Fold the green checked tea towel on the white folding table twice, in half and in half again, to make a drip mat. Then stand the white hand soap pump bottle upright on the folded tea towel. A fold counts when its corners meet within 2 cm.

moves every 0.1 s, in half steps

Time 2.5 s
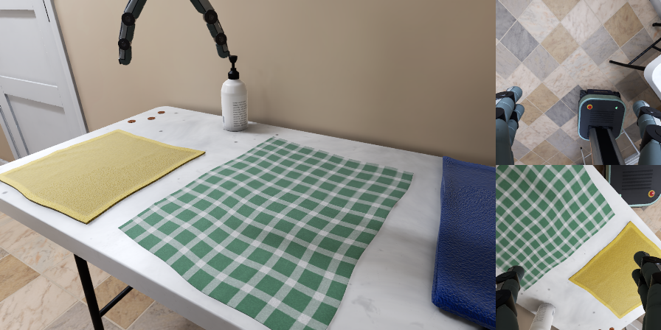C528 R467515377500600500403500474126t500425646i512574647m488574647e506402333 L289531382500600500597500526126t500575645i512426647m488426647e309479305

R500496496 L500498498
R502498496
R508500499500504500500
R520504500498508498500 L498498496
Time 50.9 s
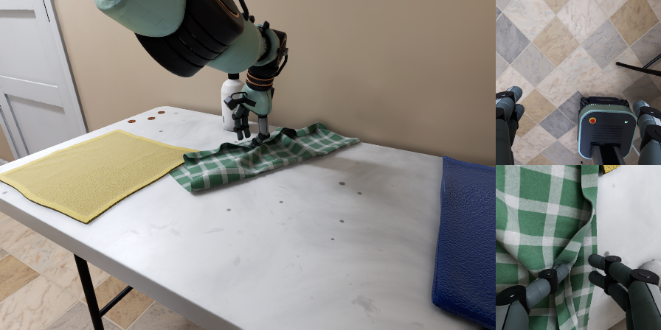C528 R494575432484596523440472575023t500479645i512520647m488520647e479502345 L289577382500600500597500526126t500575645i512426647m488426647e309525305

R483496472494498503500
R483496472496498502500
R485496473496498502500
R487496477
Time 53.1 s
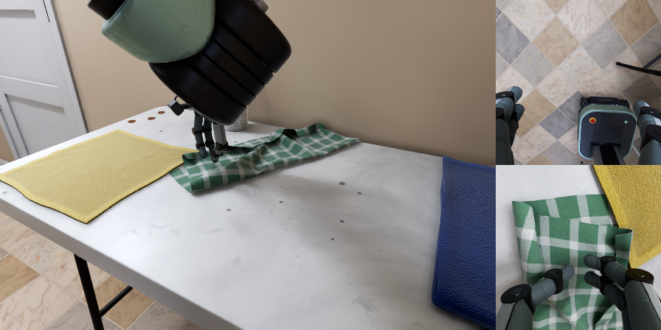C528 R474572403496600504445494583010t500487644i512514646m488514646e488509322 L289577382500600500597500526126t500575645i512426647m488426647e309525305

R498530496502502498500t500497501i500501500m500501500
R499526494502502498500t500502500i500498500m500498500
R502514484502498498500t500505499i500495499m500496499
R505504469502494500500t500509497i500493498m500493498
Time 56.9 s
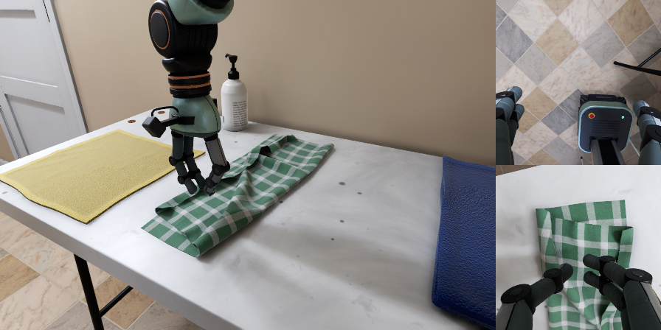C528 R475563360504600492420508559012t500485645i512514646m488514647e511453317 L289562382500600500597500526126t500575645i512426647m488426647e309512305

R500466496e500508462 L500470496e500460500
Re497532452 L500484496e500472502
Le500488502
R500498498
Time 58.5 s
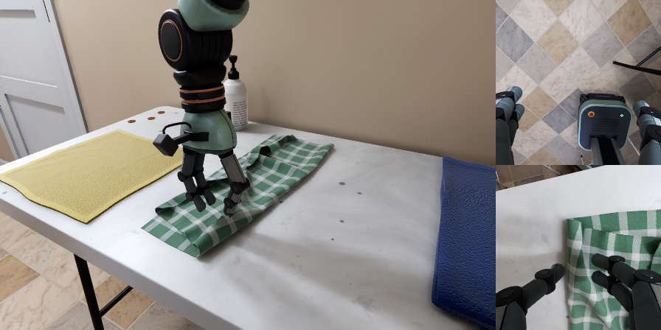C528 R482567349506599491420510559032t500475646i512524646m488524647e512449313 L289559382500600500597500526126t500575645i512426647m488426647e309506305

hold
R502500496
hold
hold
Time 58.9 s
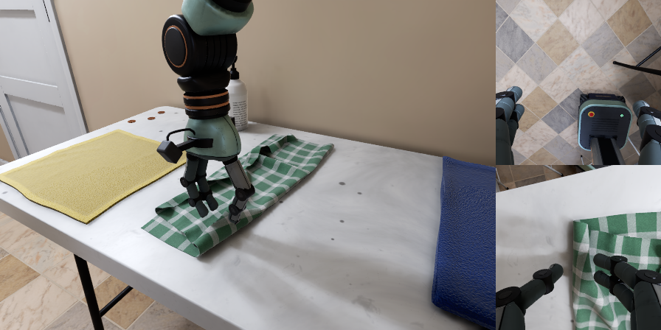C528 R483568348506599491420510559036t500473646i512526646m488526647e512449313 L289559382500600500597500526126t500575645i512426647m488426647e309506305

hold
hold
hold
R500496500
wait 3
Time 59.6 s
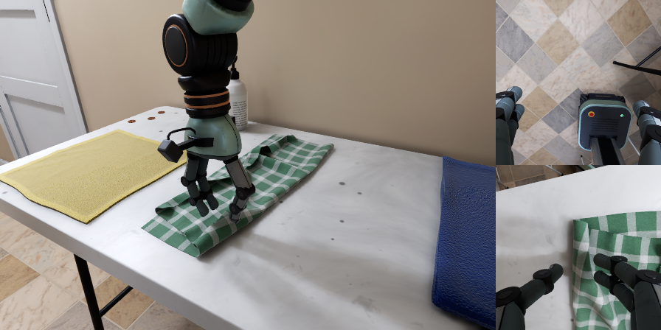C528 R484568348506599491420510559036t500473646i512526646m488526647e512448313 L289559382500600500597500526126t500575645i512426647m488426647e309506305

R503508506504500500500t500498500i500501500m500501500
R507518511508500501500i500502500m500502500
R507522509508500501500
R505522508
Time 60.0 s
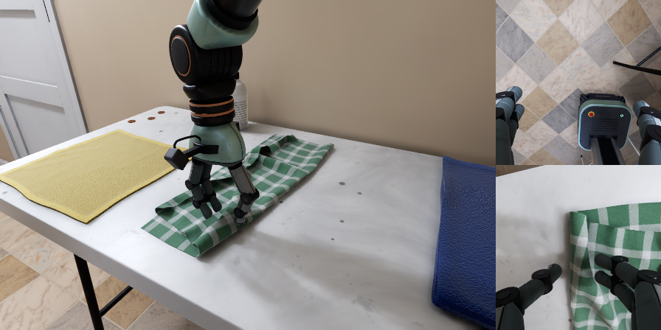C528 R485571350506600495420508559039t500471646i512527647m488527647e511457304 L289558382500600500597500526126t500575645i512426647m488426647e309506305

R501522506
R498518500502500500500t500505500i500496500m500496500
R502510496t500503500i500498500m500498500
R504502496t500507498i500495499m500495499
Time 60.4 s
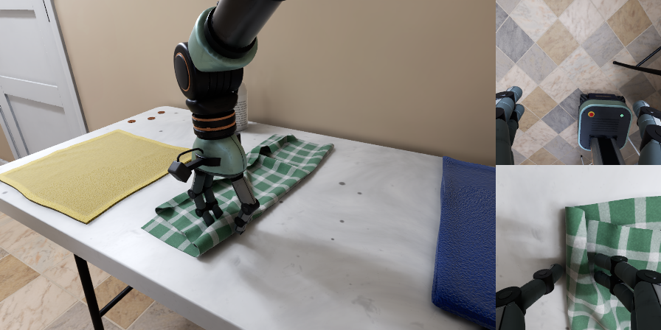C528 R485576351505600496420507560034t500474646i512526647m488526647e508467298 L289559382500600500597500526126t500575645i512426647m488426647e309506305

Rt500501500i500499500m500499500
Rt500505499i500496499m500496499
Rt500501501i500498501m500498501
Rt500510500i500490500m500489500
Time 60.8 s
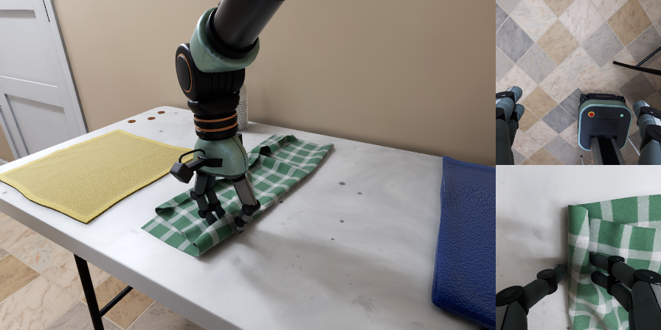C528 R486576351506600496420507560027t500478645i512522646m488522647e508466298 L289559382500600500597500526126t500575645i512426647m488426647e309506305

Rt500511501i500489501m500489501
Rt500505500i500495500m500495500
Rt500504499i500496499m500496499
Rt500509496i500492497m500492497
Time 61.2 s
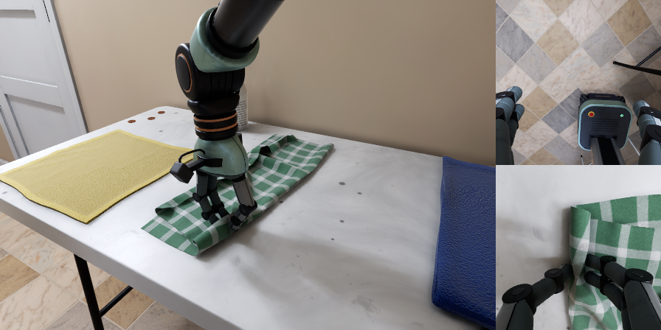C528 R486576351506600496420507560010t500487645i512514646m488514646e508466298 L289559382500600500597500526126t500575645i512426647m488426647e309506305

Rt500511496i500490497m500490497
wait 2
Rt500505499i500496499m500496499
hold
Rt500505498m500495499
Rt500506497i500495498
Rm500494498
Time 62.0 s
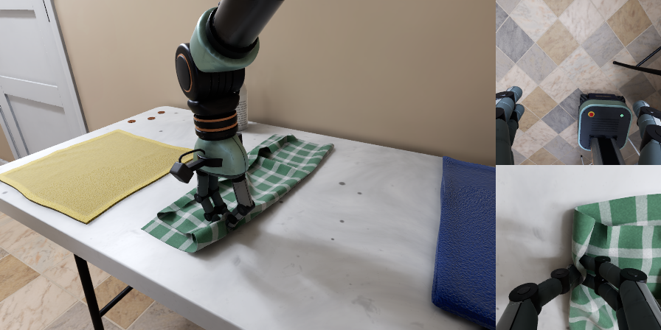C528 R486576351506600496420507560000t500494643i512508645m488507646e508466298 L289559382500600500597500526126t500575645i512426647m488426647e309506305

Ri500494498
hold
R500492496
R500480496496500496500
R500470496493500495500
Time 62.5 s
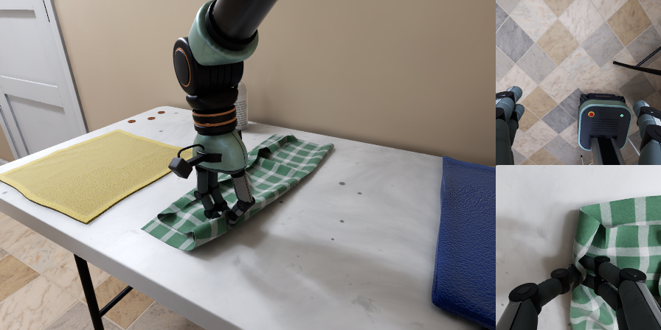C528 R486573350507600494420509559000t500494643i512507645m488507646e509464299 L289559382500600500597500526126t500575645i512426647m488426647e309506305

R500464498491502493500
R500460498489502491500
R502456498489500489500
R502458496489498489500
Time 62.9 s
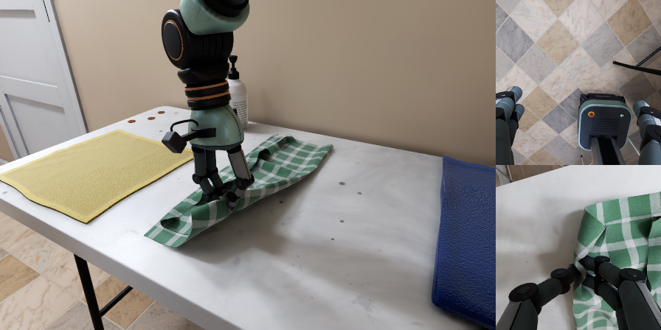C528 R487565350514598486421520558000t500494643i512507645m488507646e511455308 L289559382500600500597500526126t500575645i512426647m488426647e309506305

R500464496491500491500
R500470496493500493500
hold
R500494496498500498500
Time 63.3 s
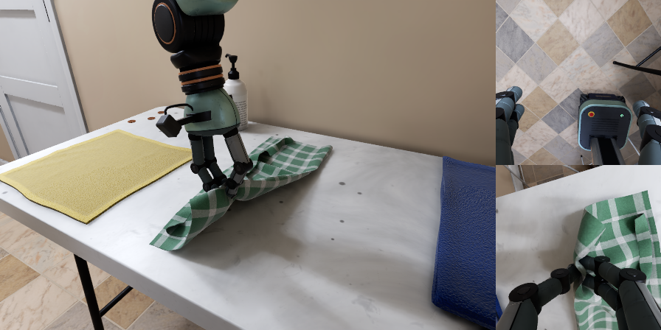C528 R487560350518597482422525557000t500494643i512507645m488507646e512449314 L289559382500600500597500526126t500575645i512426647m488426647e309506305

hold
hold
hold
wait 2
R502498496
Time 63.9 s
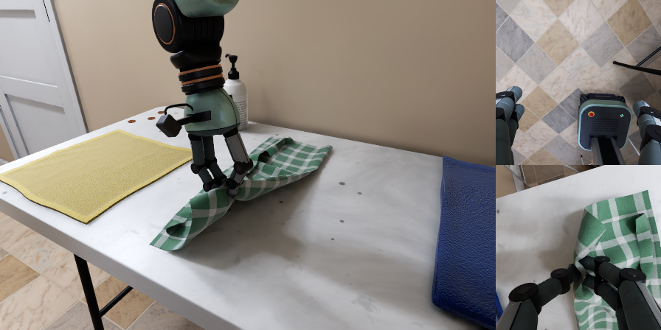C528 R487560350519597482422526557000t500494643i512507645m488507646e512451313 L289559382500600500597500526126t500575645i512426647m488426647e309506305

R509512491502496500500
R518526484504490500500
R526534479504486502500
R528534479504486500500
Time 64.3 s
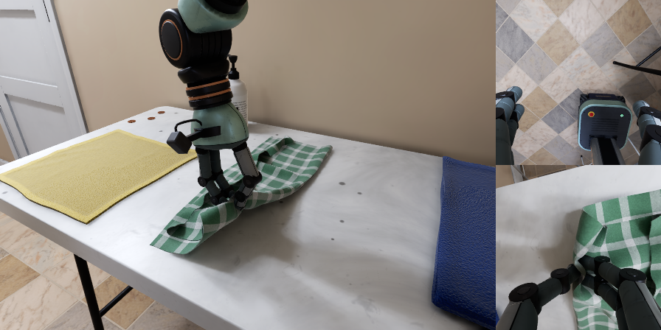C528 R490566347519597485419525553000t500494643i512507645m488507646e512454309 L289559382500600500597500526126t500575645i512426647m488426647e309506305

R524530481504492500500
R520528482504496500500
R518524484
R519522486502500500500
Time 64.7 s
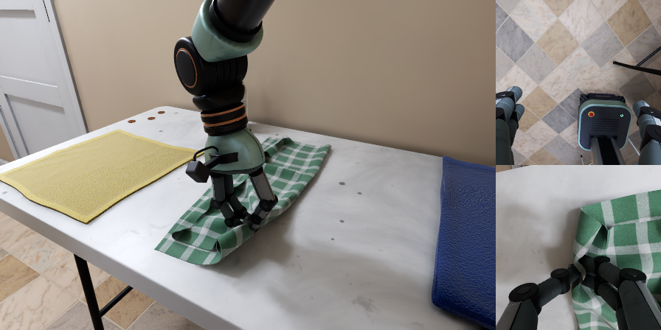C528 R495572344520597487416524550000t500494643i512507645m488507646e511459302 L289559382500600500597500526126t500575645i512426647m488426647e309506305

R519522486504500500500
R517520486
R509510491
R504502496
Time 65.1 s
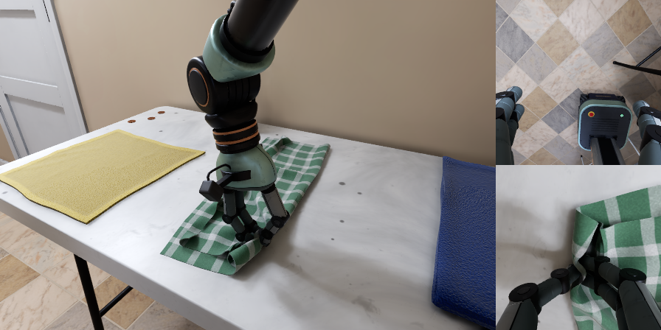C528 R499577342520597489416523550000t500494643i512507645m488507646e510463298 L289559382500600500597500526126t500575645i512426647m488426647e309506305

hold
hold
hold
R500496498500498498500t500505498i500495498m500495498
R502494496500496496500t500500499i500499500m500499500
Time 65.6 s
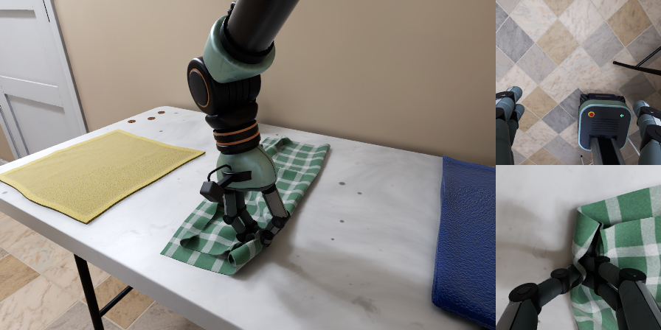C528 R499577342521597489416523549000t500494643i512507645m488507646e510463297 L289559382500600500597500526126t500575645i512426647m488426647e309506305

R504494496500496496500t500494502i500504501m500504501
R504494496498496496500t500491502i500506501m500507501
R504494496498496496500t500489502i500509501m500509501
R504494496498498496500t500494501i500505501m500505500
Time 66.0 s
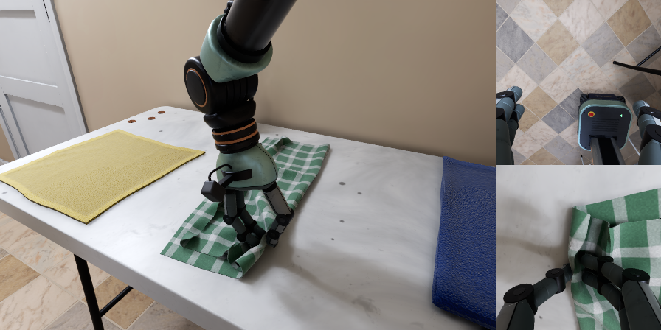C528 R500576341524596488415526547009t500486645i512513646m488513647e510463297 L289559382500600500597500526126t500575645i512426647m488426647e309506305

R504494496498498496500t500494500i500506500m500506500
R504494498500496496500i500504500
R504494498500496496500t500495500i500506500m500506500
R504494496
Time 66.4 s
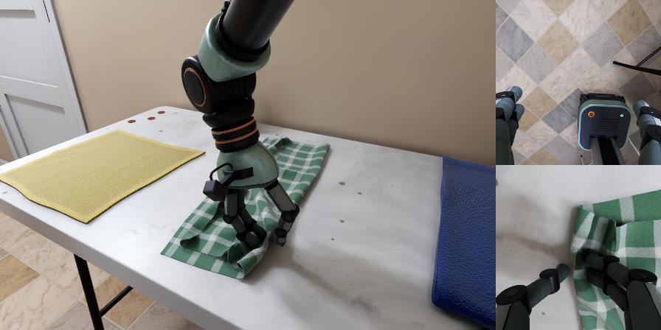C528 R501575341527596488415529544021t500480645i512518646m488518646e510462298 L289559382500600500597500526126t500575645i512426647m488426647e309506305

R503494494498498496500t500495500i500505500m500505500
R507494491498498496500t500496500i500504500m500504500
R513496487497498494500
R520496484495498492500t500497500i500503500m500503500
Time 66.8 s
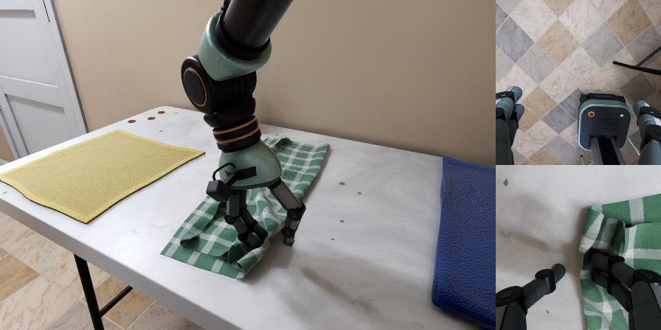C528 R503575339530595486416533542031t500475645i512523647m488523647e510462298 L289559382500600500597500526126t500575645i512426647m488426647e309506305

R522496481495500492500t500498500
R520496482495502494500i500501500m500501500
R520498482495504494500
R518498482497504494500
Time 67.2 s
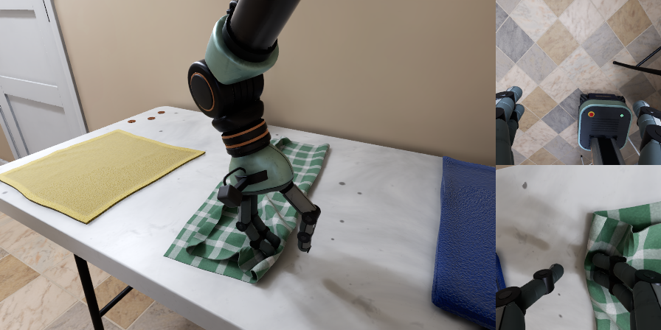C528 R508574336534592482418538542034t500474645i512525647m488525647e511461298 L289559382500600500597500526126t500575645i512426647m488426647e309506305

R514492482497502492500
R511480487493500493500
R501464494491498489500
R496450496488498485500
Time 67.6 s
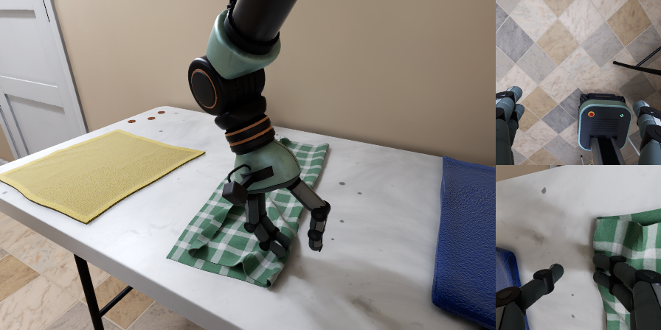C528 R511570333540589478420545540034t500474645i512525647m488525647e512457301 L289559382500600500597500526126t500575645i512426647m488426647e309506305

R494450499489500487500
R496460498491500489500
R498476496
hold
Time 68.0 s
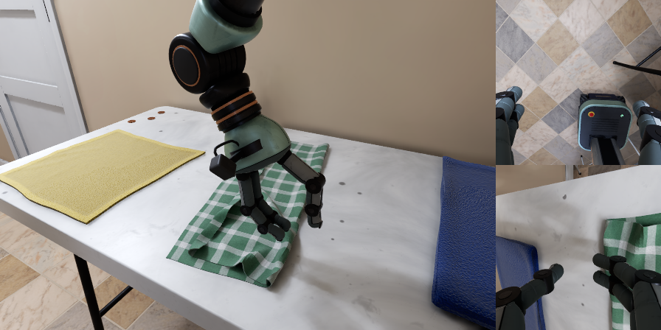C528 R510562333546584473424554537034t500474645i512525647m488525647e512450310 L289559382500600500597500526126t500575645i512426647m488426647e309506305

R500496498
hold
R498498500
R490500515497498510500
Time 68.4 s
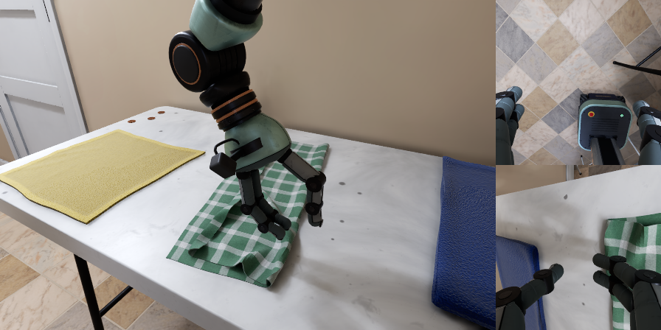C528 R510562333546584473424554537034t500474645i512525647m488525647e512451309 L289559382500600500597500526126t500575645i512426647m488426647e309506305

R479502532495494525500
R471504547496490537500
R466506558497488545500
R463506564501486550500
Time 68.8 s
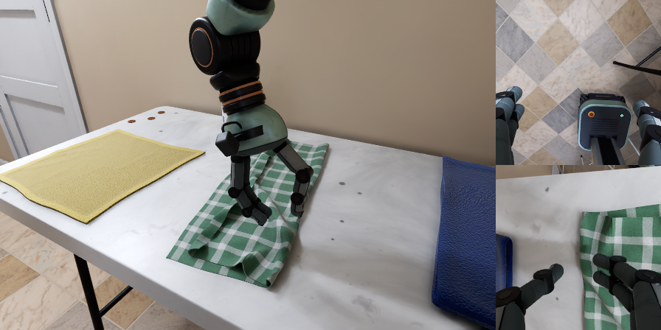C528 R504564343526592472411534530034t500474645i512525647m488525647e512448314 L289559382500600500597500526126t500575645i512426647m488426647e309506305

R462508560508484551500
R466506558515482549500
R466506556521482546500
R466508556527482541500
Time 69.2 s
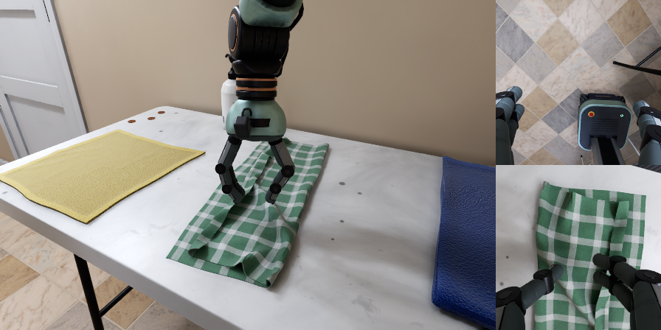C528 R496566357493598482402497519034t500474645i512525647m488525647e511451313 L289559382500600500597500526126t500575645i512426647m488426647e309506305

R465514550530484537500
R475526531529492525500
R483536512522500514500
R480532502515502508500
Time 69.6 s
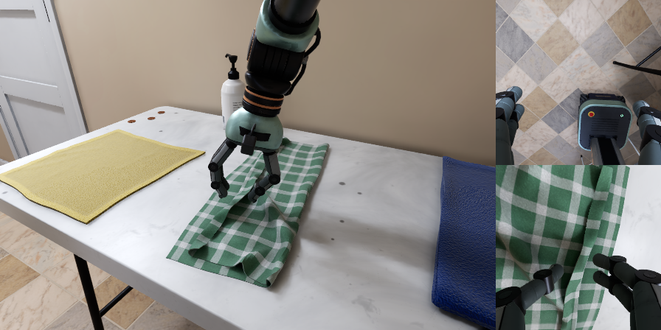C528 R490572365474597500404474510034t500474645i512525647m488525647e510462305 L289559382500600500597500526126t500575645i512426647m488426647e309506305

R476518499509500505500
R470506499504498504500
R466500500502498504500
R465498496500498504500
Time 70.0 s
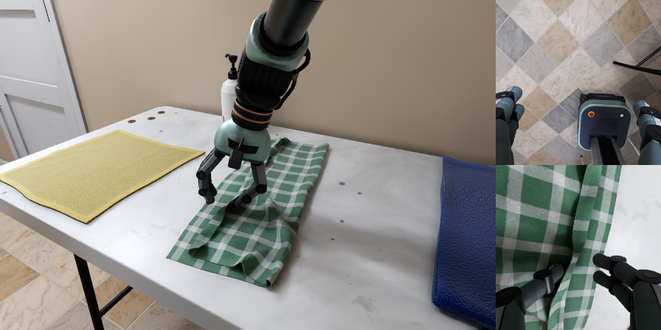C528 R483575366471596504405470508034t500474645i512525647m488525647e508468302 L289559382500600500597500526126t500575645i512426647m488426647e309506305

R465498492
R467498490498500502500
R466498488496500502500
R468498487498498502500
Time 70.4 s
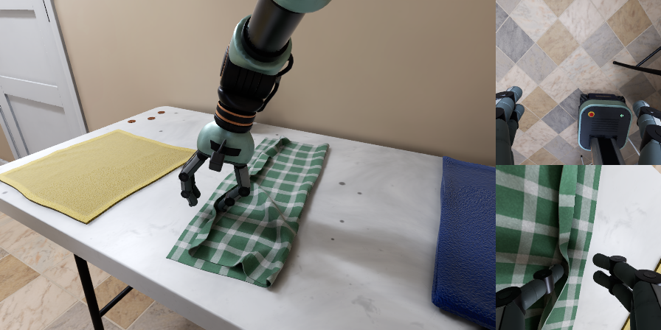C528 R476575364469595503405469508034t500474645i512525647m488525647e506471300 L289559382500600500597500526126t500575645i512426647m488426647e309506305

R471496489498498502500
R483496492
hold
hold
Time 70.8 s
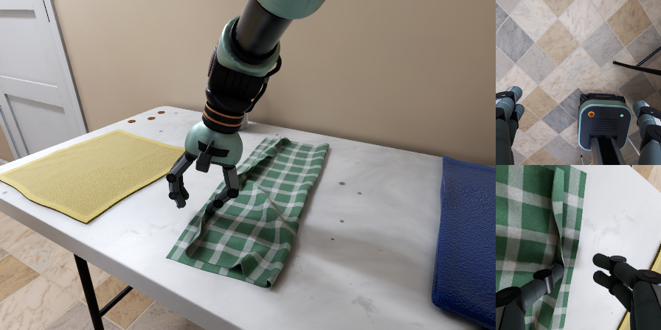C528 R472575363468595502406468508034t500474645i512525647m488525647e506472299 L289559382500600500597500526126t500575645i512426647m488426647e309506305

hold
hold
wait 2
R491498487
R481498476502500498500
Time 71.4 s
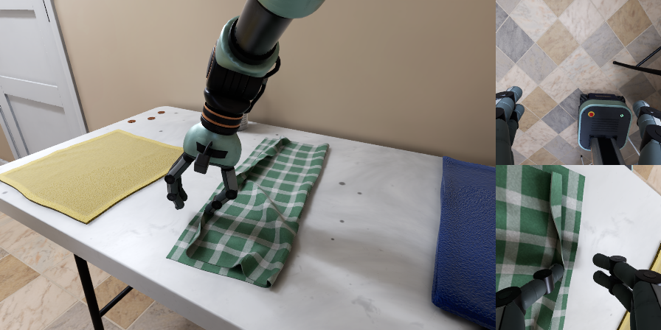C528 R471575361468595502406468508034t500474645i512525647m488525647e506471299 L289559382500600500597500526126t500575645i512426647m488426647e309506305

R479498472
R479498472502502498500
R481498470
R482496468500500498500
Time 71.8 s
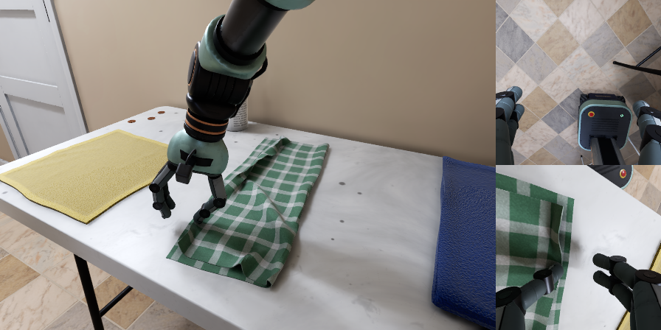C528 R467575355470595503405469508034t500474645i512525647m488525647e508468297 L289559382500600500597500526126t500575645i512426647m488426647e309506305

R484496466
R486498465498498498500
R486498465
R486498463
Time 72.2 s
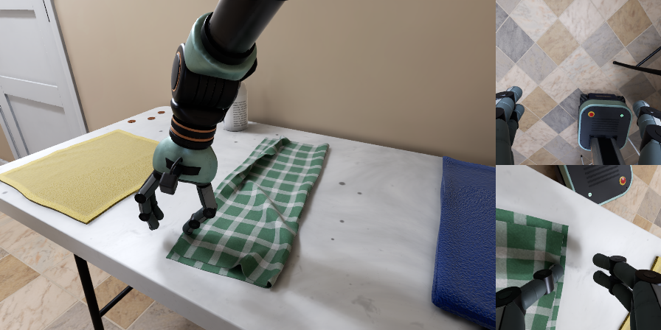C528 R464575348471596502405471508034t500474645i512525647m488525647e509465296 L289559382500600500597500526126t500575645i512426647m488426647e309506305

R488498465
R488498467498502498500
R489498469496502498500
R489494469496502498500
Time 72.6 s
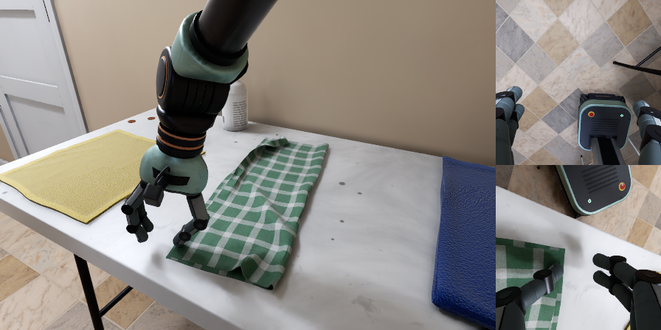C528 R462575341471596500405472509034t500474645i512525647m488525647e510463294 L289559382500600500597500526126t500575645i512426647m488426647e309506305

R492476481491498495500
R495458492487492489500
R496456498487492487500
R496464500489494487500
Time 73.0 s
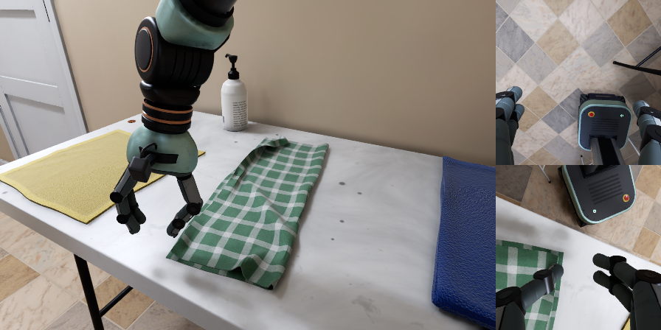C528 R461567340479597491402480507034t500474645i512525647m488525647e512453305 L289559382500600500597500526126t500575645i512426647m488426647e309506305

R498478498493498493500
hold
hold
hold
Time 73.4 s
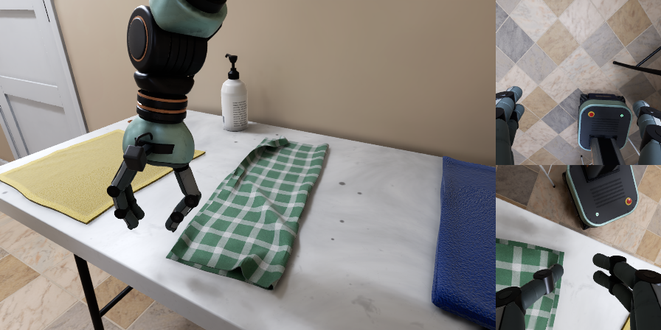C528 R461566339481598489402482507034t500474645i512525647m488525647e512450310 L289559382500600500597500526126t500575645i512426647m488426647e309506305

R508496515500504498500
R516492534502508498500
R524490552502512498500t500504499i500497499m500497499
R533490567502516496500t500502500i500498500m500498500
